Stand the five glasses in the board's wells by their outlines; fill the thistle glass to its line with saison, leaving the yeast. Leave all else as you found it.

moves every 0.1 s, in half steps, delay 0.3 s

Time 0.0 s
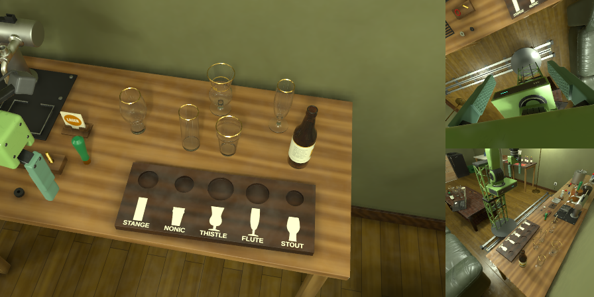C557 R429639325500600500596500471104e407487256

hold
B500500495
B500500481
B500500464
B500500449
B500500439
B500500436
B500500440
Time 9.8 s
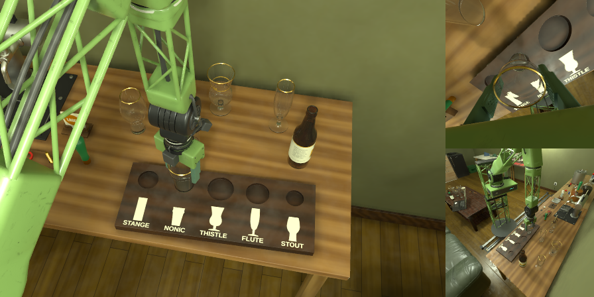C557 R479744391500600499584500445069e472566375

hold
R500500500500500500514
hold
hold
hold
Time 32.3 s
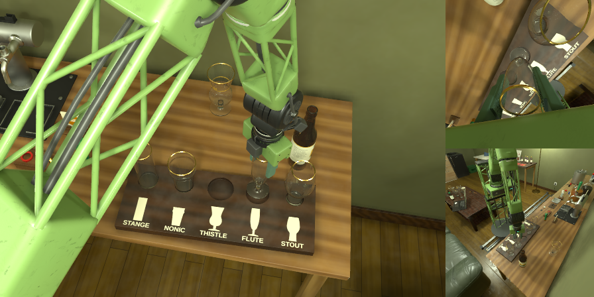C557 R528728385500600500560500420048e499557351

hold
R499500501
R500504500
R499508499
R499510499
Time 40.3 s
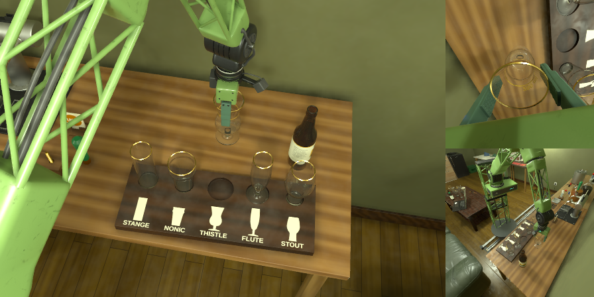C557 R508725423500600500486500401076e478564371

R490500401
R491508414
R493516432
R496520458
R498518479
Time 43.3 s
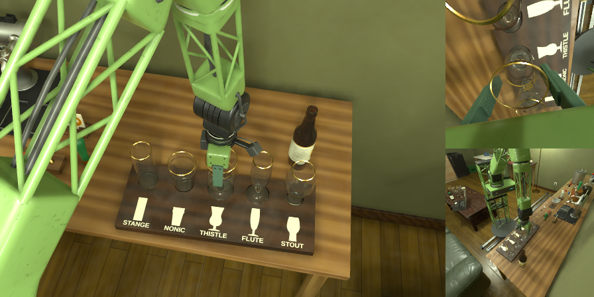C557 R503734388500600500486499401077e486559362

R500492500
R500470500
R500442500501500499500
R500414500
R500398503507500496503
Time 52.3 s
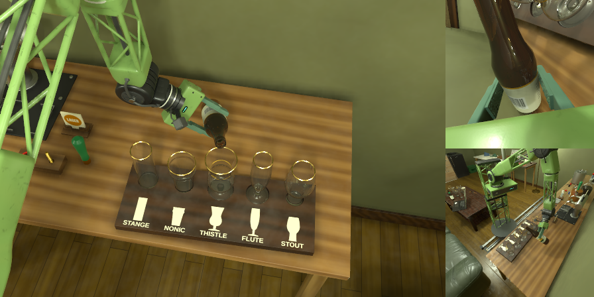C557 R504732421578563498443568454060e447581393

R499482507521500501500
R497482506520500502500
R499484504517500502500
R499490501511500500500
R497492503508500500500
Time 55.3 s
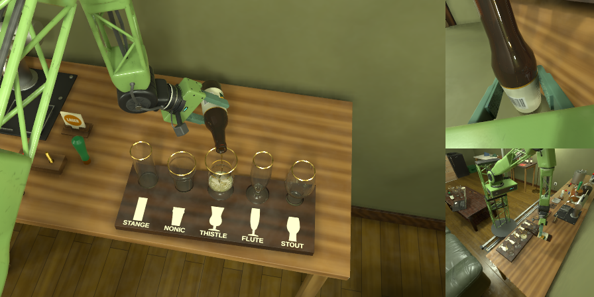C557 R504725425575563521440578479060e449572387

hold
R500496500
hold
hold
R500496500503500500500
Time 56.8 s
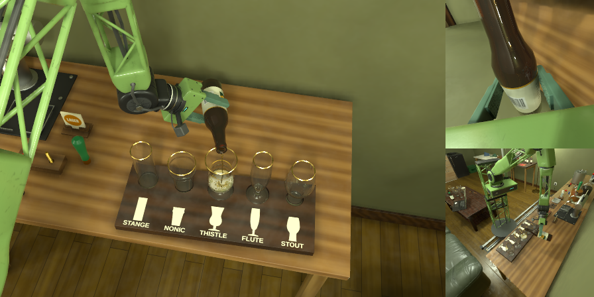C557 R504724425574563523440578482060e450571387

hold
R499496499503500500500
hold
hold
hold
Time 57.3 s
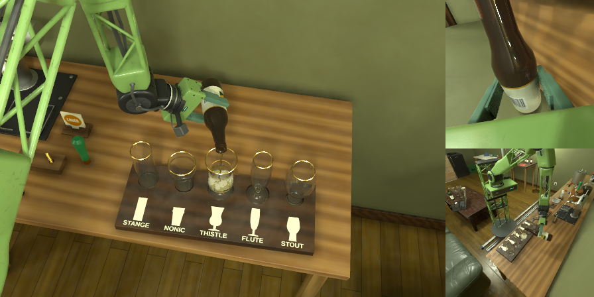C557 R504724425575562523440578482060e449571387

R500496500
hold
R500496500503500500500
hold
hold
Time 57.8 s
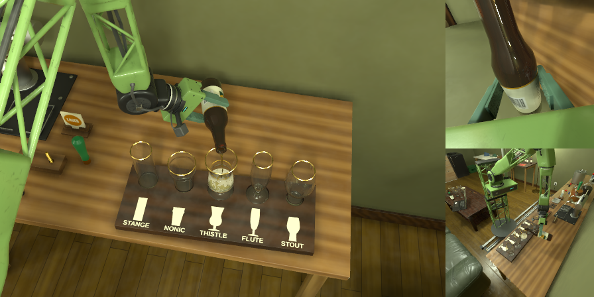C557 R504723425575562524440578483060e450571387

hold
R500496500
hold
R500496500503500500500
hold
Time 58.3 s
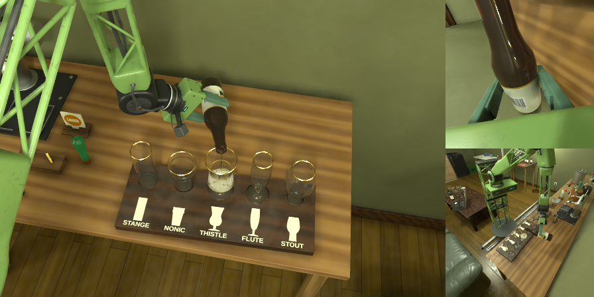C557 R504723425575562524440578483060e450571387

hold
hold
hold
R497496500
R497496500503500500500
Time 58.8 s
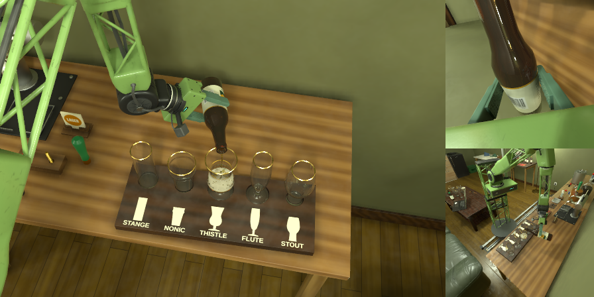C557 R504723425574562525440578484060e450570387

R500496500
hold
hold
hold
hold
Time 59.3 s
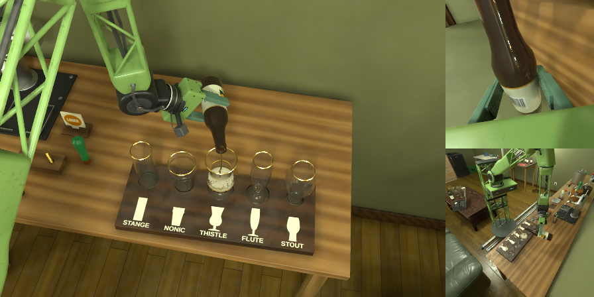C557 R504723425574562525440578485060e450570386

hold
hold
hold
R500496500503500500500
R500494500
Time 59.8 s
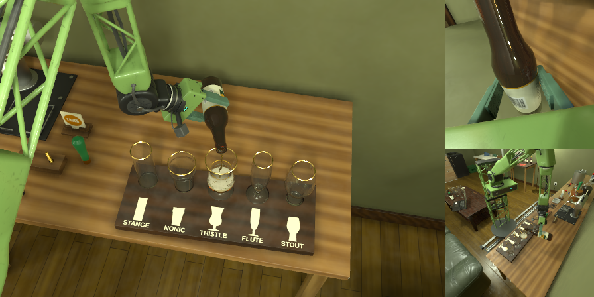C557 R504723425574562525440578485060e450570386

R499494499503500500500
hold
hold
R499498501503500500500
hold
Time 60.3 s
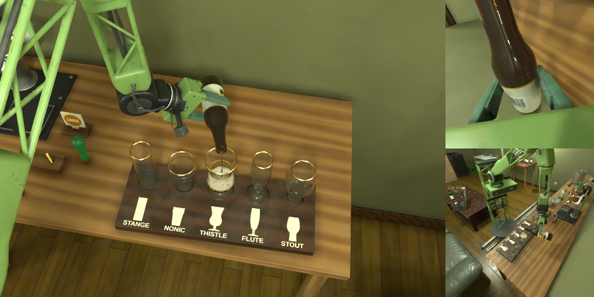C557 R504722425574562526440579486060e450570386

R500496500
hold
hold
hold
hold
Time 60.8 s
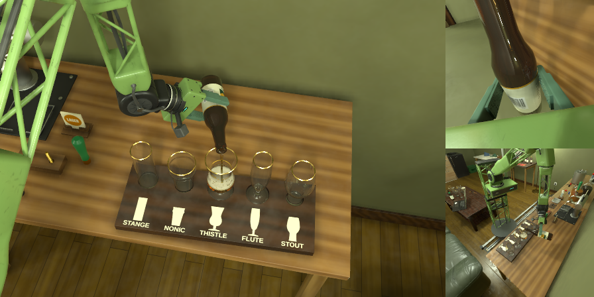C557 R504722425574561527440579487060e450570386

R499496499503500500500
hold
hold
hold
hold
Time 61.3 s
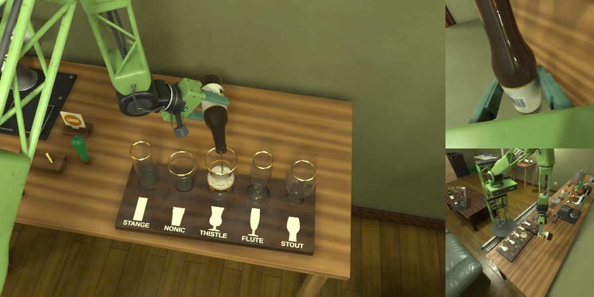C557 R503722425574561528440579488060e450569386

hold
R500496500
R500496500503500500500
hold
hold
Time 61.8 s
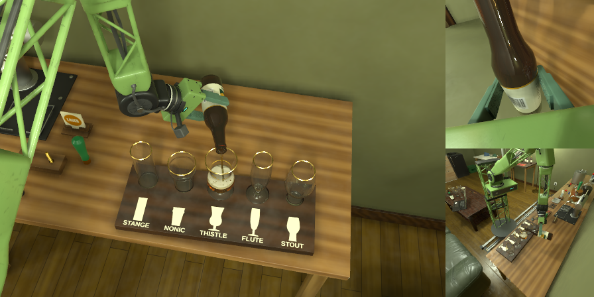C557 R503722425574561528440579488060e450569386

hold
hold
R499496501
hold
R500496500503500500500
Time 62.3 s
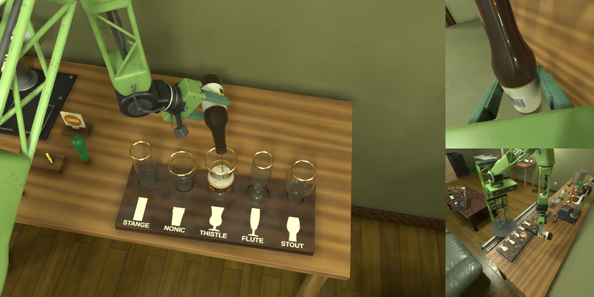C557 R504721425574561528439579489060e450569386

hold
hold
hold
hold
hold
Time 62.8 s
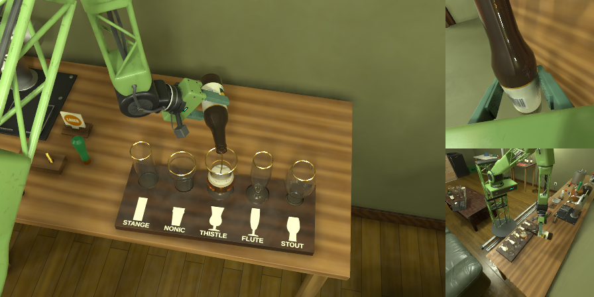C557 R504721425574561529439579489060e450569385

hold
R499496499503500500500
hold
hold
hold
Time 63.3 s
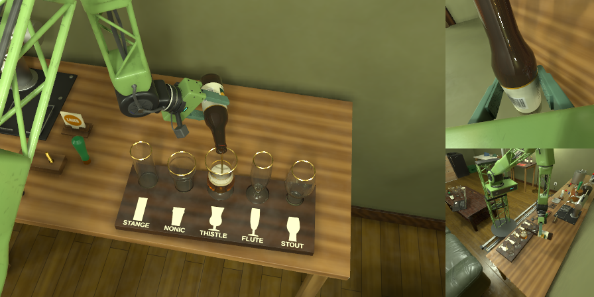C557 R504721425574561529439579490060e450569385

hold
hold
hold
hold
R500496500
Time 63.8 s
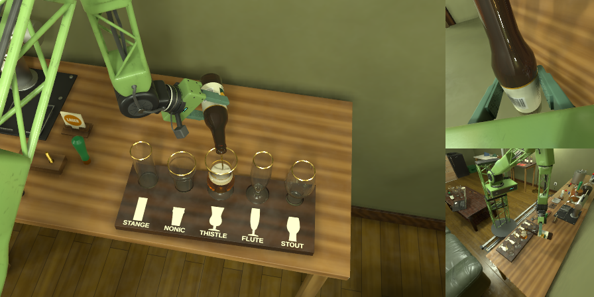C557 R503721425574561530439579490060e450569385

hold
R500498500503500500500
hold
hold
hold
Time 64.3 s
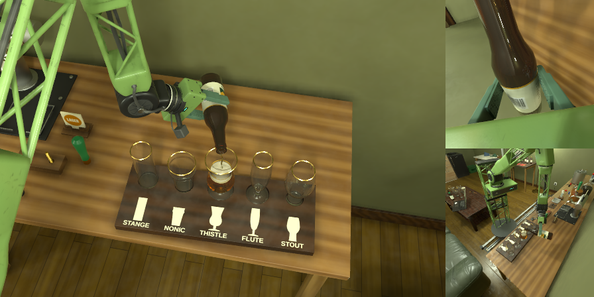C557 R504721425574561530439579490060e450569385

hold
hold
R500496500
hold
hold
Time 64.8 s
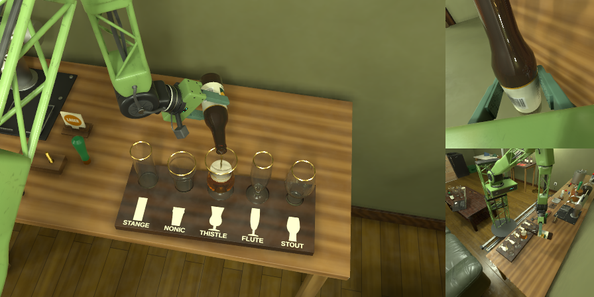C557 R504721425574560530439579491060e451569385

hold
hold
hold
hold
hold
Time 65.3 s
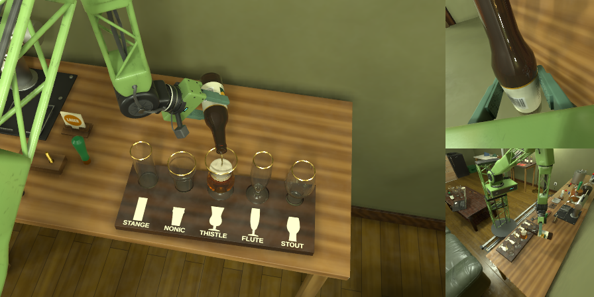C557 R504720425574560530439579491060e451569385

hold
hold
hold
hold
hold
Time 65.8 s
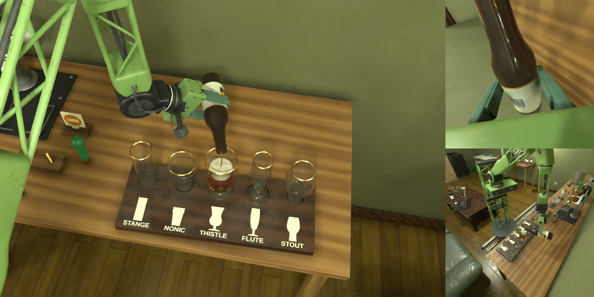C557 R504720425574560530439579491060e451569385

hold
hold
hold
hold
hold
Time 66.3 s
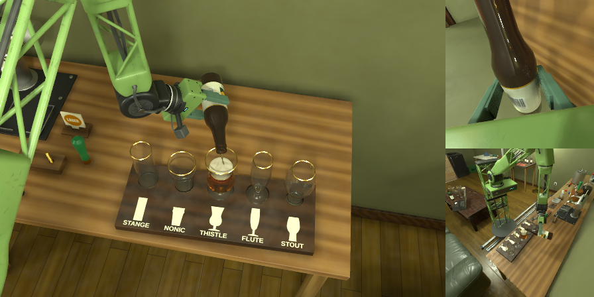C557 R504720425574560530439579491060e451569385

hold
hold
hold
hold
hold
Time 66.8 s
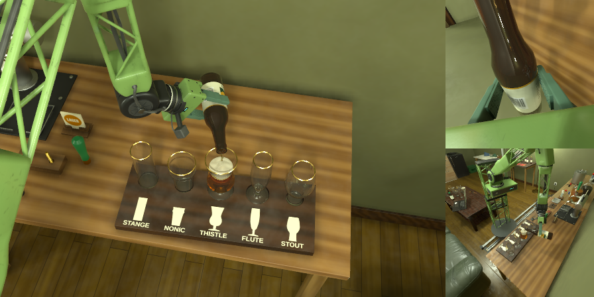C557 R504720425574560530439579491060e451569385

hold
hold
hold
hold
hold
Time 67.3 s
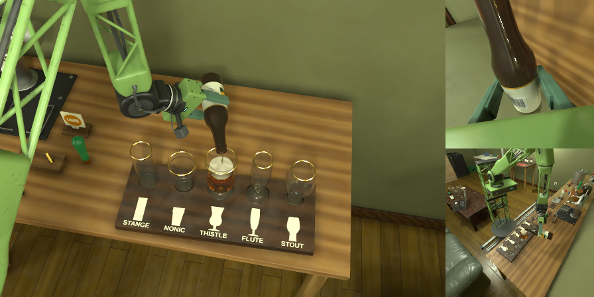C557 R504720425574560530439579491060e451569385

hold
hold
hold
hold
hold
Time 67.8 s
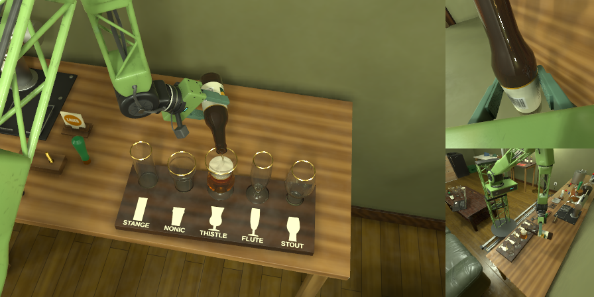C557 R504720425574560530439579491060e451569385

hold
hold
R499504499496500499500
R499510499490500499500
R500514500484500499500
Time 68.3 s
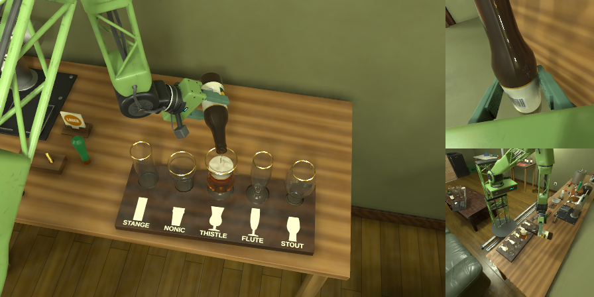C557 R504720425574560530439579491060e451569385

R499516499482500499500
R499518496480500498500
R500518497479500496500
R501514496482500496500
R499510496486500497500
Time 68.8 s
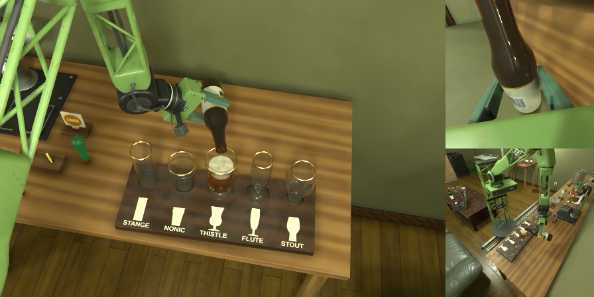C557 R503724425574563522440578481060e450571387

R497506497492500500500
R499502499497500500500
hold
hold
hold
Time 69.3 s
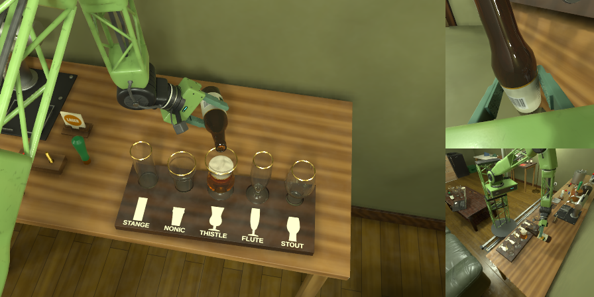C557 R504728424575564513441575470060e448574389

hold
hold
R499500499496500499500
R500504497491500497500
R500508494486502497500
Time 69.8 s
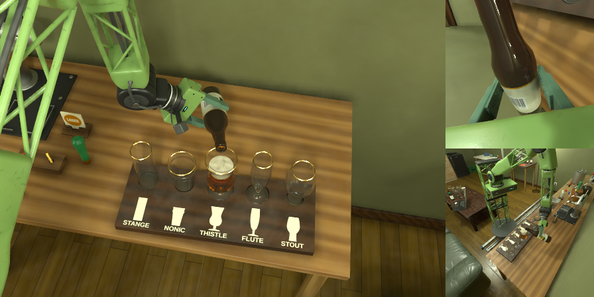C557 R504728424576564513441575470060e449575389

R501510493482502496500
R500512492476500496500
R504514493472500495500
R516504510470498494500
R529492525472496492500
